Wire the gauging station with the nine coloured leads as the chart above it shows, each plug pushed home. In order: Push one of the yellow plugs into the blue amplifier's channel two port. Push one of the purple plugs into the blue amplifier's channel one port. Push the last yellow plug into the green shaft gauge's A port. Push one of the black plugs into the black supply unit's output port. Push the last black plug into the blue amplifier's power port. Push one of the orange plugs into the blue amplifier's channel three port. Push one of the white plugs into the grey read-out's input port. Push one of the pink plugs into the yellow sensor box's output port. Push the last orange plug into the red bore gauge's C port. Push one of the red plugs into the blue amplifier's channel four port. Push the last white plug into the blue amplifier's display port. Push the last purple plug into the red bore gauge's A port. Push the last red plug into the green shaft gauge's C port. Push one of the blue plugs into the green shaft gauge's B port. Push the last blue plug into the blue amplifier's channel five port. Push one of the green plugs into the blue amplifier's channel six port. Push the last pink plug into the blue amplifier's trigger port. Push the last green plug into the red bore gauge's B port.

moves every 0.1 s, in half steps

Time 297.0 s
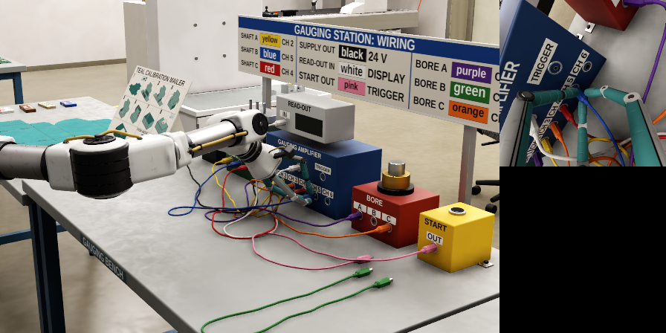C517 R530642655563566541444575464011t500486698i509504699m489506699e430591555

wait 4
R496500501
R497498501
R497494503
R499492504
hold
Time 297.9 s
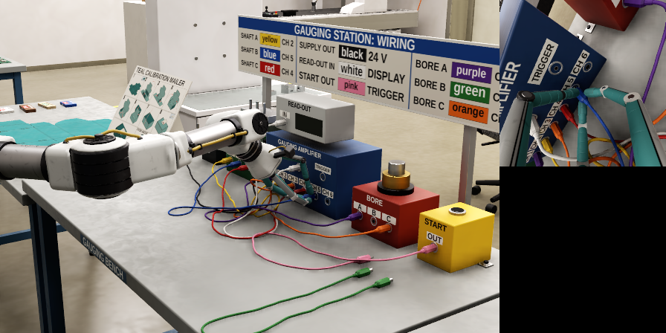C517 R530642655563566540444575464011t500487698i509504699m489506699e430591555

hold
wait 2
Rt500524490i468482482m533481482
R501496504t500525490i467481482m535480481
R503496505i466481481
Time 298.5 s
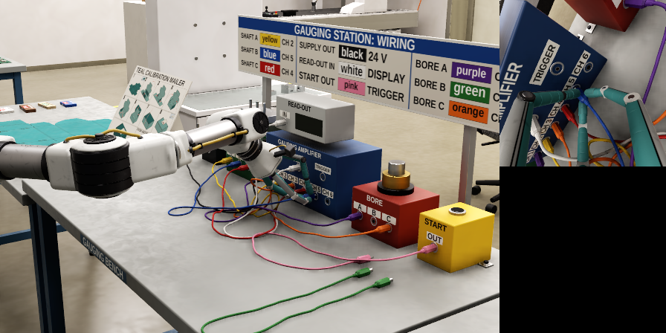C517 R530641656563567540444575464009t500489697i508505699m489507699e431591555

R504496508m535479481
R508496509
R513496513
R520496517
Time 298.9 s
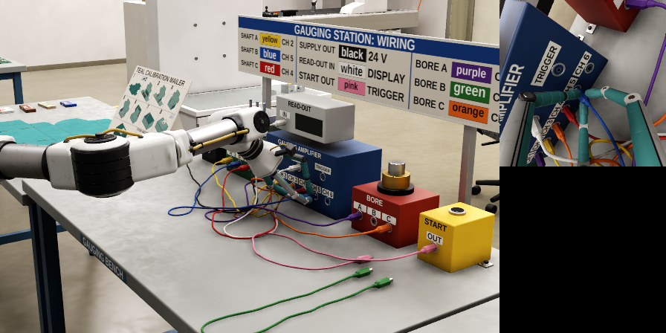C517 R530641656563567540444574464009t500491696i508506699m490509699e431591556

R523498520500498500500
R515500513
R498502506
R493504502
